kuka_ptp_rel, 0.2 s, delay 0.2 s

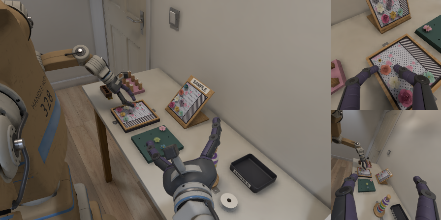R joints -2 53 22 123 -56 33 126, 350 -233 372, 35 93 -7, 86 -29 43, 126, tips 0 -74 146, 0 74 147. L joints -7 37 8 104 -55 -32 135, 406 364 48, 60 -24 -76, -40 -92 -2, 33, tips 0 26 146, 0 -24 146. Torso joints 569. Base. Camera 157 -562 718, 33 73 -60, 92 -38 5

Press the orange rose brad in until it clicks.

L: PTP_REL {A1 0.08, A2 0.10, A3 -0.07, A4 -0.20, A5 -0.05, A6 0.27, A7 -0.31}
L: GRIP(31.5)
L: SET_thumb({thumb_x 0.0, thumb_y 1.0, thumb_z 1.2})
L: SET_index({index_x 0.0, index_y -2.3, index_z 1.3})
